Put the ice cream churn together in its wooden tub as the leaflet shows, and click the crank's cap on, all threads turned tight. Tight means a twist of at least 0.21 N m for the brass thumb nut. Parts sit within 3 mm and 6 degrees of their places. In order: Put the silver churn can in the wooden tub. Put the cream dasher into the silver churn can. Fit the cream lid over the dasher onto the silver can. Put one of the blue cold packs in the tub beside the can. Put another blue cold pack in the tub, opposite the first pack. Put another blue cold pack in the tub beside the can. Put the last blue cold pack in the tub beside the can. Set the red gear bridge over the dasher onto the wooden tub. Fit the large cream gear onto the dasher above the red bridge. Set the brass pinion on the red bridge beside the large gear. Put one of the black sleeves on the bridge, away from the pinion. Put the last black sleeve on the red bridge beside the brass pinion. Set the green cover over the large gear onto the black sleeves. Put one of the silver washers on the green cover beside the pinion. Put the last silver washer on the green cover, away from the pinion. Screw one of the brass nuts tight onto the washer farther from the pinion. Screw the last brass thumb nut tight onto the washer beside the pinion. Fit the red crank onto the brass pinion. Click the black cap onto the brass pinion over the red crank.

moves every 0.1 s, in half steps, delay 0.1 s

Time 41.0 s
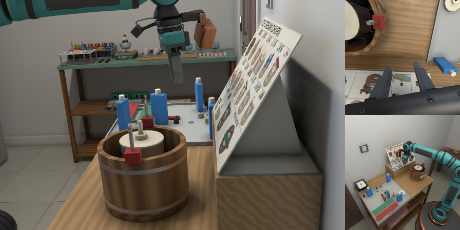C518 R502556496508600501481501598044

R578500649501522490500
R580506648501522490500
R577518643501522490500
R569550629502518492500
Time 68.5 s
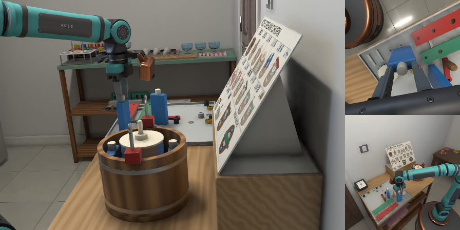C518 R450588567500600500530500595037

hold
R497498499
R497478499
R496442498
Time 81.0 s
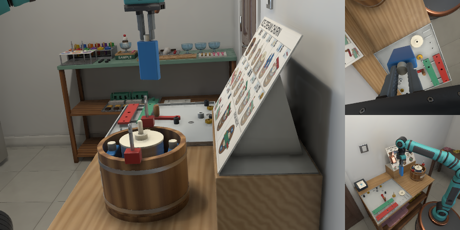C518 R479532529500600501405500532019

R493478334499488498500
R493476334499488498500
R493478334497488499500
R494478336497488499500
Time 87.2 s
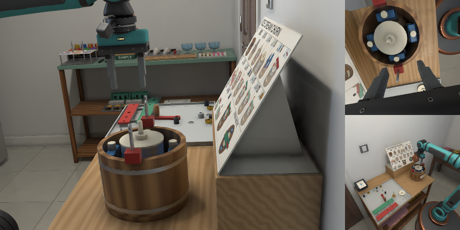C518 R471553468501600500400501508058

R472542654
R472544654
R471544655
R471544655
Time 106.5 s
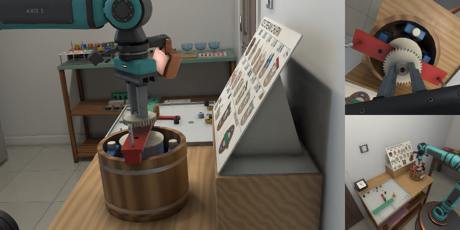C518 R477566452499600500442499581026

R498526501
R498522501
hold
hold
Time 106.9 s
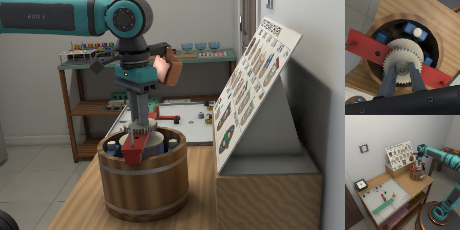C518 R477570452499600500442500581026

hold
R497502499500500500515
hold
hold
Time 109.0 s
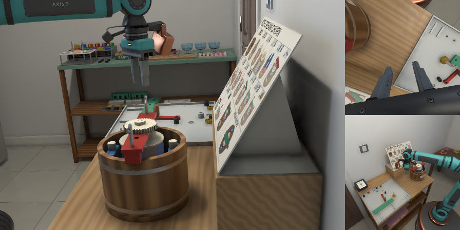C518 R473564520500600499442500581041

R485536663
R486538662
R485540660
R487560648
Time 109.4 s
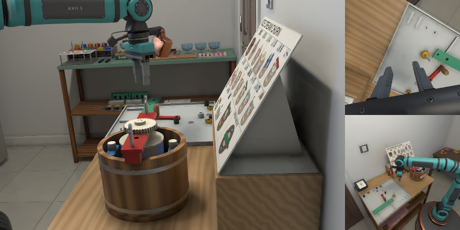C518 R471570547500600499442501581041

R488582629
R489598589
R493596552
R496568521
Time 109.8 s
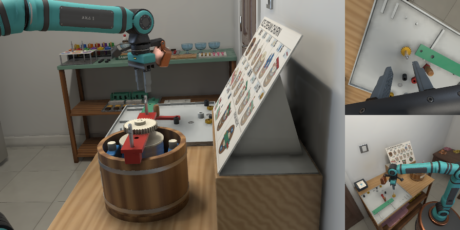C518 R470583567500600499441501581041

hold
hold
hold
hold
R498524501500498500490
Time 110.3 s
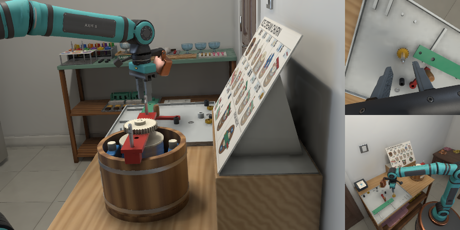C518 R470590569500600500442500581041

R497550502
R497572502
R497574499
R497558499
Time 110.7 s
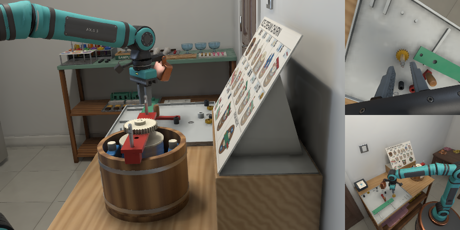C518 R470596569500600500441500581031

R497542499
R497520499
hold
hold
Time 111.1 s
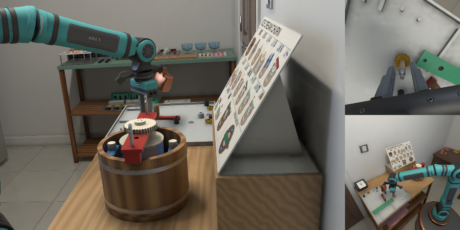C518 R470605569500600500441500581031

hold
R497498499500500500469
hold
hold
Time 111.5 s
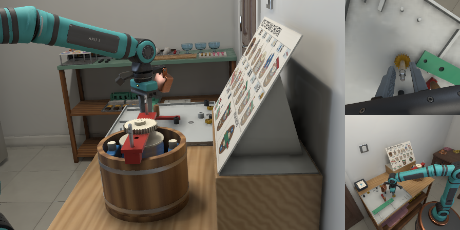C518 R470605569500600500441500581018

hold
R499492498
R499462498
R498424497
R499382489
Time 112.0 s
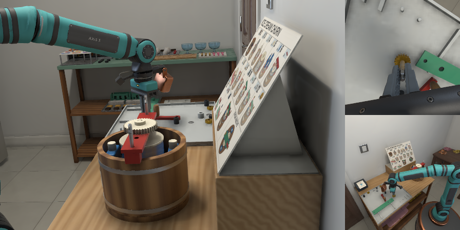C518 R470604569500600500441500581011

R499358478
R500346463
R502348446
R501358426
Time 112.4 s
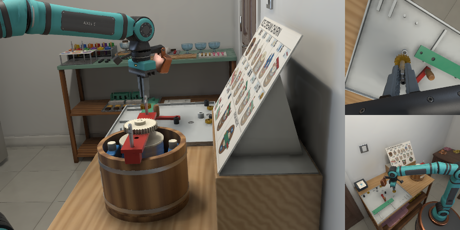C518 R470584566500600500441500581011

R504370406
R504388385
R506406373
R505426359
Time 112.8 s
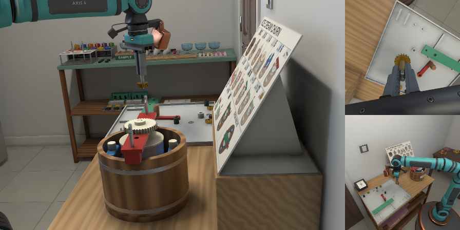C518 R471562552500600500441500581011

R505442352499500498500
R506458345
R507470342
R507478339
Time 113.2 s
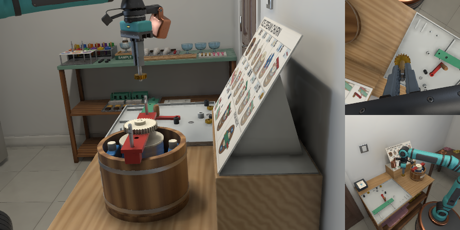C518 R472551528500600501441499581011

R507480339
R507482339
R509482338
R509482338
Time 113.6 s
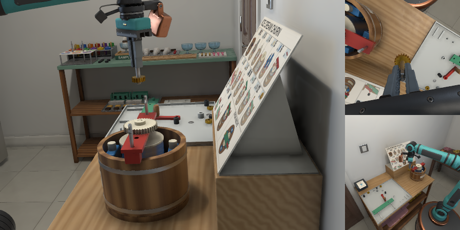C518 R473547502500600501441499581011

R508482337
R507482339
R507484339
R507484339
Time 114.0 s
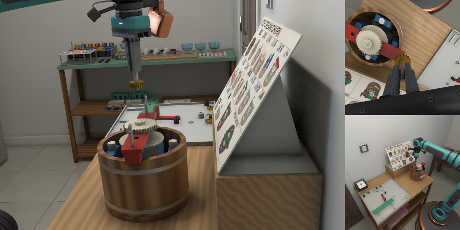C518 R474545476500600501441499581011

R508492341
R507520351
R507552372
R504576410
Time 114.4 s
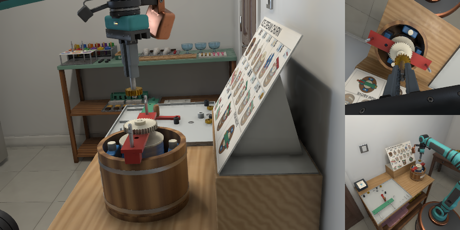C518 R475543450500600501441500581011

R502580451
R499558482
hold
hold
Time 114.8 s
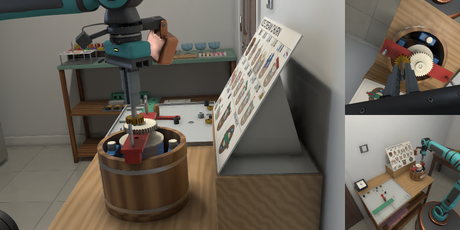C518 R476556438500600500441500581011

hold
hold
R498508501500502500500
R498518501
R498526501501502502500
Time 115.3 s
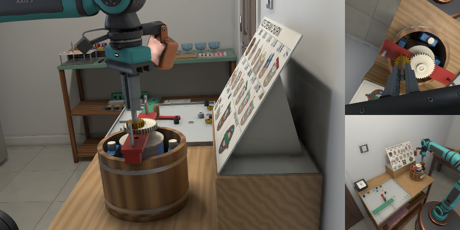C518 R476557438500600500441500581011

R498526501
R498526501
R498522501
R497514499
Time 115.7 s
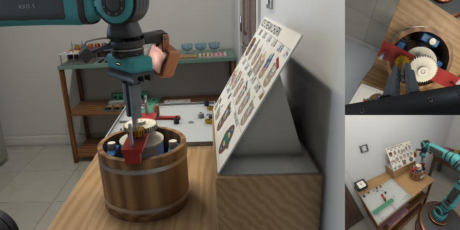C518 R476562438499600500442499581011

hold
hold
R498502501500500500523
hold
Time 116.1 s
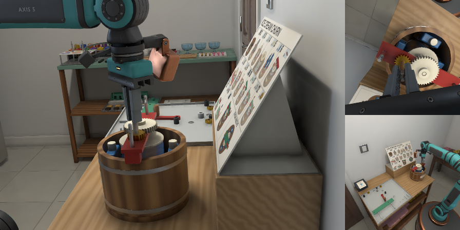C518 R476564438500600500442499581011

R498500501
hold
R497490499
R498462501
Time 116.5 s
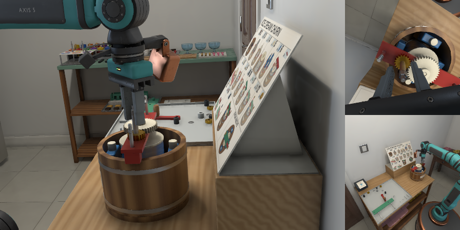C518 R476564438500600500442499581034

R499430510
R502402536
R507398569
R512434606
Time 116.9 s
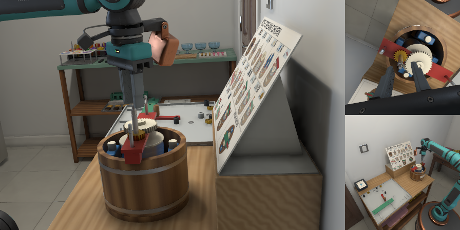C518 R476553441500600500442499581034

R515478632
R517520647
R517540651502502499500
R517550651502502499500
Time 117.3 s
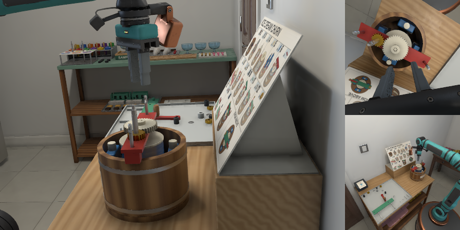C518 R479549462499600500442500581034

R516552650
R516552650
R518552649
R519552650
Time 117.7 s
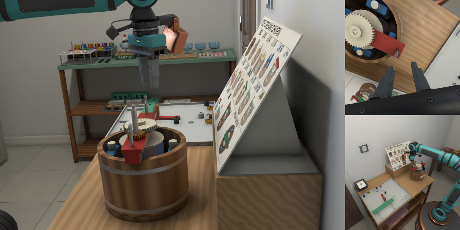C518 R483558486500600500442500582034

R519552650502502499500
R517552651
R516552650
R516552650
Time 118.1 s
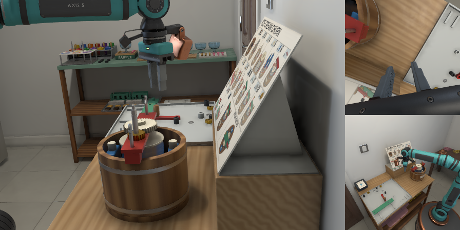C518 R487566511500600500443500582034

R518552649
R518552649
R518552649502502499500
R516552650
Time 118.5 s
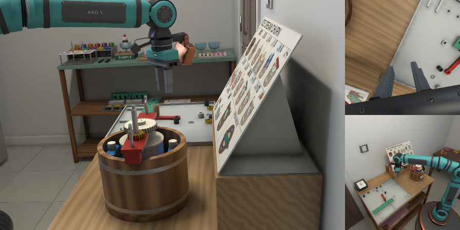C518 R490575536500600500443500582034

R516552650
R517554647
R518558644
R514578630
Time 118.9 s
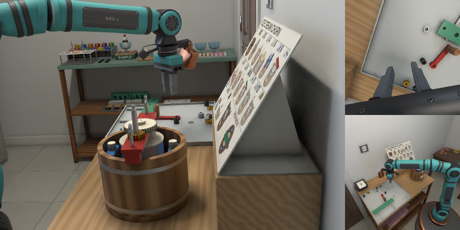C518 R493584560500600500444501583034

R512596610
R508604574501502502500
R503596542
R500564516
